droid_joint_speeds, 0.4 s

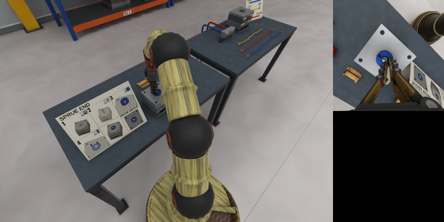R joints 35 27 26 74 0 53 -72, 581 -382 167, 0 -1 -100, -60 80 -1, 5. Torso joints 244. Camera 28 129 909, 41 -46 -79, -75 -66 0

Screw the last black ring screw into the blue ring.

[0.00, 0.00, 0.00, 0.00, 0.00, 0.00, 2.09, 1.00, 0.000]
